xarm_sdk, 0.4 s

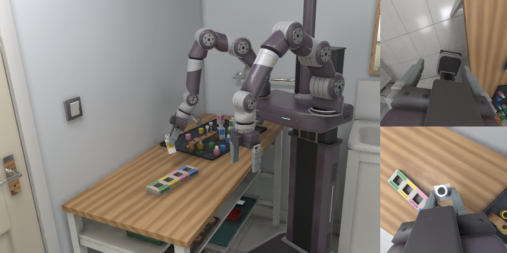R 467 -345 144, 45 -18 -87, -42 -91 -2, 36. L 483 172 212, 0 0 -100, 0 -100 0, 94. Base. Camera 1270 996 742, -53 -78 -32, -81 58 -5
right.set_servo_cartesian([466.8, -345.1, 143.5, -178.4, -28.9, -25.4])
right.set_gripper_position(322)
left.set_servo_cartesian([482.7, 172.2, 211.8, -179.9, 0.1, 0.0])
left.set_gripper_position(850)
base.move(0.0, 0.0, 0.0)

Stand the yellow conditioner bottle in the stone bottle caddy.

right.set_servo_cartesian([528.4, -284.8, 128.0, -193.1, -33.0, 11.6])
right.set_gripper_position(277)
left.set_servo_cartesian([482.5, 172.3, 211.7, -179.9, 0.1, 0.0])
base.move(0.0, 0.1, 0.0)
